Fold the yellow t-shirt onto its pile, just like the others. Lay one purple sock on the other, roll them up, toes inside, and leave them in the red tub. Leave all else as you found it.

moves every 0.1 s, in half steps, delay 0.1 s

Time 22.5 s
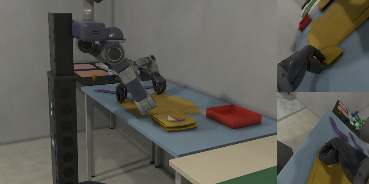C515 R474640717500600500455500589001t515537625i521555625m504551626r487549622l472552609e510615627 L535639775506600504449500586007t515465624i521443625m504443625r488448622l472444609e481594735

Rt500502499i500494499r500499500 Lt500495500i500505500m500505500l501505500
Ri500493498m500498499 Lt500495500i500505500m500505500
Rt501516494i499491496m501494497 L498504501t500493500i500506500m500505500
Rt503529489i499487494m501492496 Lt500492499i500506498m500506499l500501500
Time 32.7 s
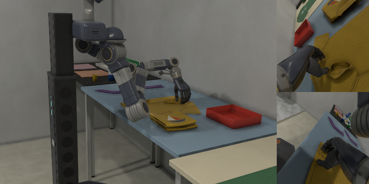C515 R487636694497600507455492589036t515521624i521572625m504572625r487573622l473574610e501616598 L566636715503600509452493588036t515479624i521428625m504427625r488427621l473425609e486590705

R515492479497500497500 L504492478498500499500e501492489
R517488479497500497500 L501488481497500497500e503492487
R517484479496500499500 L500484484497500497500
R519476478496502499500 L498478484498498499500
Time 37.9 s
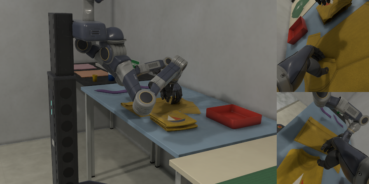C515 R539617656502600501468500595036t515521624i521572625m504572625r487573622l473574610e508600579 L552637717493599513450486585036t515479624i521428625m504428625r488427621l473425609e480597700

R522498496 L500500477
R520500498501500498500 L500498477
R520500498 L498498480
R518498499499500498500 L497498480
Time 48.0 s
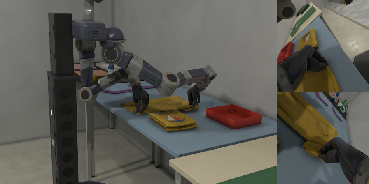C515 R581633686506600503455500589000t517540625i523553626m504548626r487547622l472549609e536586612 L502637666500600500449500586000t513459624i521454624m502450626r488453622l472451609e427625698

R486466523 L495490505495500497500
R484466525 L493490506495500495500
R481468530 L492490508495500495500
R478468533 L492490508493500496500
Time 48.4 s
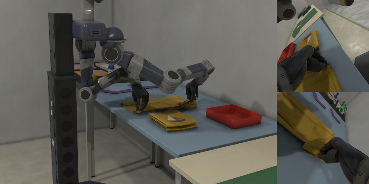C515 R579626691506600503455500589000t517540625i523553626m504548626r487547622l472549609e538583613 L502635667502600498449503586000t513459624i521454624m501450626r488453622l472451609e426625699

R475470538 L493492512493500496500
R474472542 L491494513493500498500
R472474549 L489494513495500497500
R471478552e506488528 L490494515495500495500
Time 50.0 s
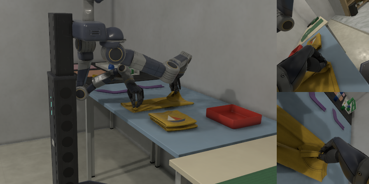C515 R558625728513599490453515587000t517540625i523553626m504548626r487547622l472549609e538577641 L497634676512597480450523584000t513459624i521454624m501450626r488453622l472451609e414627721

R488522518493498496500 L493506506
R490520515495500495500 L495506505497500497500
R491518511497500497500 L497506503497500497500
R492518508495500497500 L497506503498500499500
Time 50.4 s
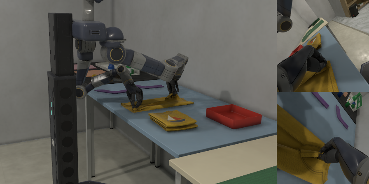C515 R556630732516598485453521586000t517540625i523553626m504548626r487547622l472549609e537577647 L496635678514596477451527583000t513459624i521454624m501450626r488453622l472451609e411626726

R495516505 L497506503498500499500
R495512505498500499500 L496504501498500499500e493494519
R497508503 Le497496513
hold
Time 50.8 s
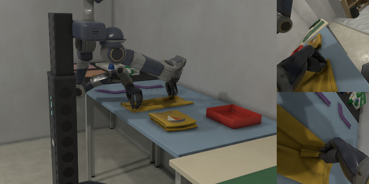C515 R555634734517597482454524585000t517540625i523553626m504548626r487547622l472549609e535577650 L495636678515596475451529582000t513459624i521454624m501450626r488453622l472451609e409625729

hold
L498500499
hold
R498498499
Lt506469485i498516492
Rt501524488i497488494m501496496r500506500l499505501 Lt505478490i499505497m503505496r499496500l499495501
Rt499502497i498505499m500509499r499515501l498514502 L498500501502500501500t503500499i501489502m502491500r499485502l498484501
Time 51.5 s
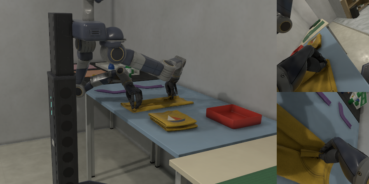C515 R555635734518597482454524585000t517540625i523553626m504548626r487547622l472549609e535577650 L495636678515596475451529582000t513459624i521454624m501450626r488453622l472451609e409625730

R498498499502500501500t498483500i499515500m500520500r499524500l499520501 Lt502517501i501476503m502480501r499474502l499477500
R498498501t498478500i499517499m500524501r500520500l501520500 L498498499502500501500t501523501i501479501m501480500r500482500l500482500
R498498501504500501500t499479501i500516499m500517500r501510499 L498498499505500503500i499485500m501485499r501490499l501491499
R496498501504500501500t500491500i500507499m500507499r501505499l502507499 L498498501505500503500t500509500i499493498m501494498r501495498l502495499
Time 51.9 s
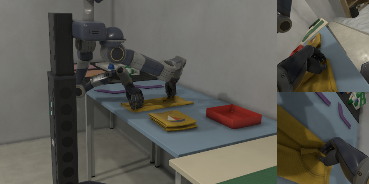C515 R555635734517597483453523585021t515529624i521566626m504566626r486568622l471568610e535578650 L495636679514596477451527583021t515470624i522434627m504433627r487432623l471430610e409625729

R496498501503500503500t500498500i500502500 L498498501505500503500i499497499m500499499
R497498503505500503500m500499500 L498498501505500503500l501497500
R495498505505500503500t500501500 L495500504507500504500
R494496508505500503500 L493500506507500504500
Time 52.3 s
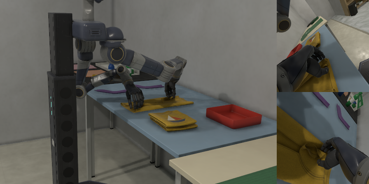C515 R554635735515598486453519586037t515521624i521573625m504573625r487573621l473574609e535579649 L495636679512597480450523584037t515479624i521428625m504427625r488427621l473426609e411626726

R492492508505500503500 L494498510507500504500
R492490508504500501500 L493500512510500506500
R495488504504500501500 L492500515510500506500
R499482496503500503500 L490500515510500506500
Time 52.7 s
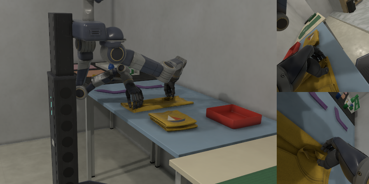C515 R553633737513599490453515587036t515521624i521573625m504572625r487573621l473575609e535579650 L494636682508599487449515585036t515479624i521428625m504428625r488427621l473425609e413626723

R501474489501502504500 L490500517507500504500
R503468487501502504500 L490500517505500503500
R503470482499502504500 L489498520505500503500
R507476479e510486485 L489496522505500503500
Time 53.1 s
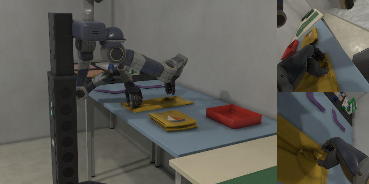C515 R553628736511599491453513587036t515521624i521573625m504572625r487573621l473575609e536578648 L492636686505600492449509586036t515479624i521428625m504428625r488427621l473425609e414627721

R506486478499502502500 L489496522
R506494476499502502500 L489494522502500501500
R508498471499502502500 L489490526504498501500
R510500468499502502500 L489486526504496501500
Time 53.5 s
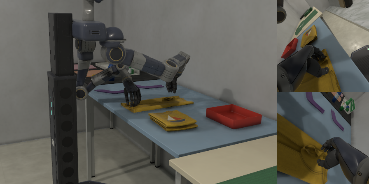C515 R555625731509599490454513588036t515521624i521573625m504572625r487573621l473575609e538577644 L490635691503600495449506586036t515479624i521428625m504428625r488427621l473425609e413627721

R513502463499502502500 L487480527505490503500
R513502459 L485472527505482503500
R515502456499500502500 L483464528503474503500
R515502456 L481462530504472505500
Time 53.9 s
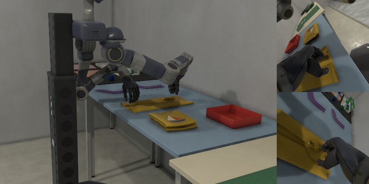C515 R558625723507599489455512588036t515521624i521573625m504572625r487573621l473575609e539579637 L487631698502600498442503581036t515479624i521428625m504428625r488427621l473425609e413627720

R509502473 L489474520503482503500
R501502489500502500500 L495492505
R498500499
hold
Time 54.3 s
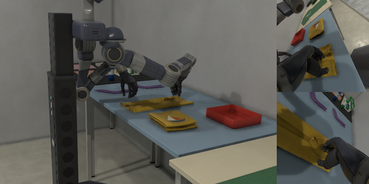C515 R560626717506599489455512589036t515521624i521573625m504572625r487573621l473575609e539580633 L485625702500600500431500572036t515479624i521428625m504428625r488427621l473425609e415627717

hold
hold
R499498498
L499500498
hold
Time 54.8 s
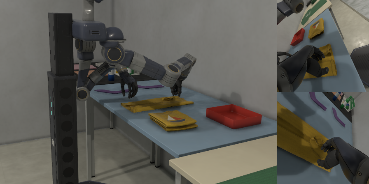C515 R561626717506599489456512589036t515521624i521573625m504572625r487573621l473575609e539580633 L485626702500600500431500573036t515479624i521428625m504428625r488427621l473425609e415627717

hold
R500512500 L496500499500498500500
R502526501498500499500 L494500500500494500500
R502528501e499500511 L494500502500494500500
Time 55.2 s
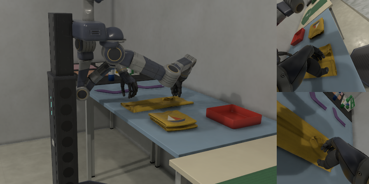C515 R561628717506599489456513589036t515521624i521573625m504572625r487573621l473575609e539581633 L485626702500600500430500572036t515479624i521428625m504428625r488427621l473425609e415627717

R501524502 L495500504500494500500
R501520502 L495500504500492500500
R500518500 L492500502500490500500
R498510501 L490500503500490500500
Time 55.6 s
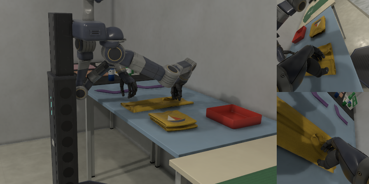C515 R562634718506599488456514589036t515521624i521573625m504572625r487573621l473575609e538581634 L484626703500600500426500568036t515479624i521428625m504428625r488427621l473425609e412626722

R495506504 L491500505499490498500
R491504511 L491500505500488500500
R485502514 L491500505500488500500e485494527
R484502517 L491500507500488500500e481492528
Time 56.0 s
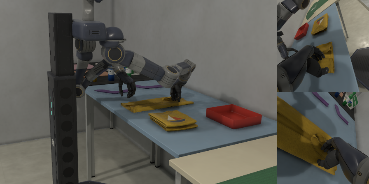C515 R560635719506599488456514589036t515521624i521573625m504572625r487573621l473575609e537582635 L482626704500600500421500561036t515479624i521428625m504428625r488427621l473425609e407625728

R484500517 L491500505500488500500
R484500517 L491500505500488500500
R483500519 L491500505500488500500
R483498519 L491500505500488500500
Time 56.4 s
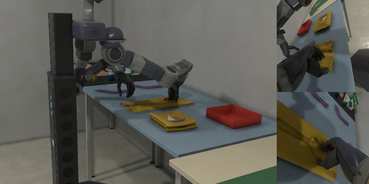C515 R557636724506599488456514589036t515521624i521573625m504572625r487573621l473575609e537583638 L481626705499600500415499553036t515479624i521428625m504428625r488427621l473425609e402623734

R483498519 L491500505501488498500
R483498521 L491500505502488499500
R481498522 L490500503500490500500
R481498522 L492500502500490500500
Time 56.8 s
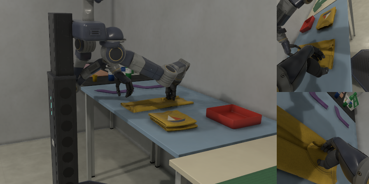C515 R554636728506599488456514589036t515521624i521573625m504572625r487573621l473575609e536583642 L479626706500600501411500545036t515479624i521428625m504428625r488427621l473425609e398620737

R481500520 L493500504500490500500
R479500520500500500500 L495500504500492500500
R481500520e497492519 L494500502500494500500
R482498517e499492517 L496500501500494500500
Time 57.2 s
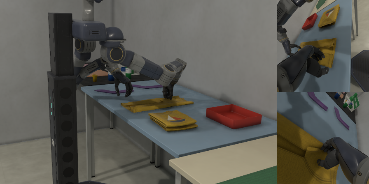C515 R549636734506599488456514589036t515521624i521573625m504572625r487573621l473575609e535582645 L478626707500600500408500539036t515479624i521428625m504428625r488427621l473425609e395618739

R480498516e496498516 L496500501500496500500
R482500516e496498514 L498500499500498500500
R483500513
R484498511
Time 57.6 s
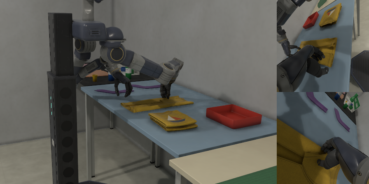C515 R545636738506599488456514589036t515521624i521573625m504572625r487573621l473575609e534581649 L477626708500600500407500536036t515479624i521428625m504428625r488427621l473425609e393618740

R483498507 L498498499
R485494504
R486492502
R486482502502502501500
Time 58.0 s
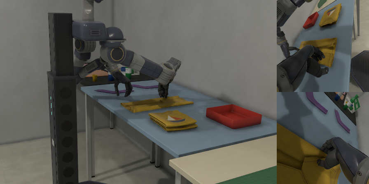C515 R542635739506599488456514589036t515521624i521573625m504572625r487573621l473575609e534581650 L477626708500600500407500537036t515479624i521428625m504428625r488427621l473425609e393618740

R484474500505504503500
R484470496507504502500
R486470494507504502500
R485472492505506503500
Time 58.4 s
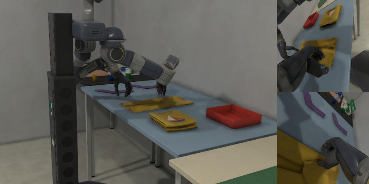C515 R539630740505600491458510590036t515521624i521573625m504572625r487573621l473575609e534582647 L477626708500600500407500537036t515479624i521428625m504428625r488427621l473425609e393618740

R484476488505506503500
R485478477505506503500
R490480463505508503500
R494482450504510501500e509510443
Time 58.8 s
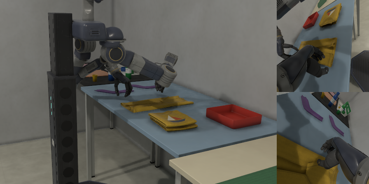C515 R536625736502600495462505592036t515521624i521573625m504572625r487573621l473575609e536583642 L477626708500600500407500537036t515479624i521428625m504428625r488427621l473425609e393618740

R498484440502512501500e507510436
R498484434503514503500e501516431
R499486430502512501500e494520427
R499488430502512501500e491518430
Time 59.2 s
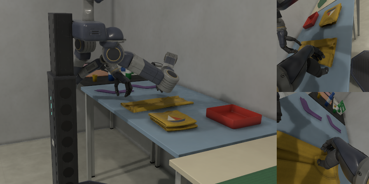C515 R536621723501600498472502596036t515521624i521573625m504572625r487573621l473575609e537586627 L477626708500600500407500537036t515479624i521428625m504428625r488427621l473425609e394618740

R500488432502514501500
R497492438501514502500
R495492445500512500500
R494494450500512500500
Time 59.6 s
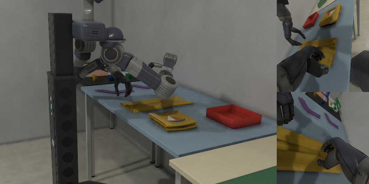C515 R536619708500600500482500598036t515521624i521573625m504572625r487573621l473575609e534590612 L477626708500600500407500537036t515479624i521428625m504428625r488427621l473425609e394618740

R493494452498512501500
R493496454498512501500
R491496455500514500500
R492496457500514500500e479506460
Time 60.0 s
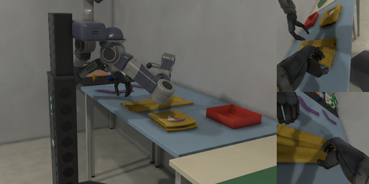C515 R534618698500600500492500600036t515521624i521573625m504572625r487573621l473575609e529594602 L477626708500600500407500537036t515479624i521428625m504428625r488427621l473425609e394618740

R493498460498512501500
R495500476
R496500493500502500500
R498498501
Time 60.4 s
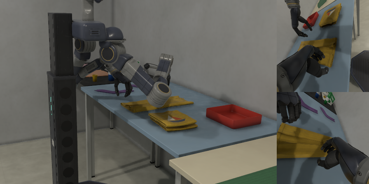C515 R533618691500600500499500600036t515521624i521573625m504572625r487573621l473575609e525595595 L477626708500600500407500537036t515479624i521428625m504428625r488427621l473425609e394618740

hold
R498498499r500499500 Lt500499500r500501500l500501500
R493500496500502500500i500499500 L499500498500498500500
R488500493501506502500 L500502500500494500500
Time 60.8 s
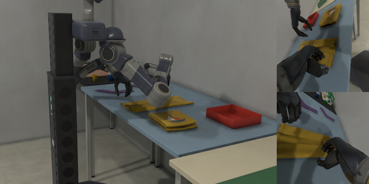C515 R533618691500600500499500600036t515521624i521573625m504572625r487573621l473575609e525595595 L477626708500600500407500536036t515479624i521428625m504428625r488427621l473425609e394618740

R483500492501510502500 L500504500498492501500
R481498491499510502500 L500502500498492501500
R478500488499510502500 L502502499498492501500
R475502486501512502500 L502504499498490501500
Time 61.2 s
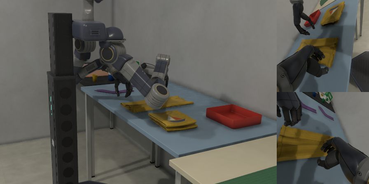C515 R530618689498600500506500600035t515521624i521572625m504572625r487572621l473575609e523597593 L478627708499600499405499531036t515478624i521428625m504428625r488428621l473426609e393618740

R473502487501516504500 L502506499498488501500
R471504485501516504500 L502506499496486501500
R468504484501516502500 L502506501496486499500
R468506484499518502500e478512488 L504506501496486499500
